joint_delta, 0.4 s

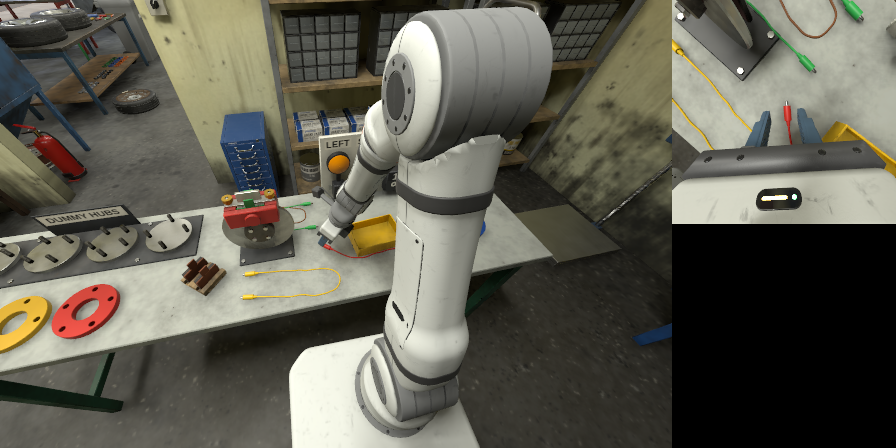R joints -3 13 137 51 21 -93, 459 82 65, 25 29 -92, 75 -66 0, 38. Torso joints 426. Base. Head -10 49. Camera 0 136 654, 65 -12 -75, -18 -98 0

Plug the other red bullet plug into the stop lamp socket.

R503517500537491458500 B500500500
